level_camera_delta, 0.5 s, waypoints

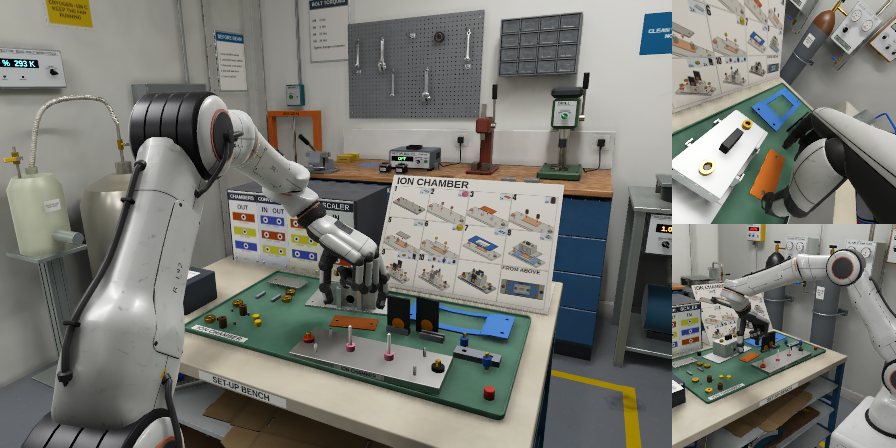R 27 427 932, 0 100 0, 96 0 -27, 63, tips 22 9 176, 21 124 178, 9 62 105, -14 57 94, -30 55 84. Base. Camera 491, -1 27 96, 100 3 0

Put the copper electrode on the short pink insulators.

R501539500500500500501t500500500i500500500m500500500r500500500l500500500
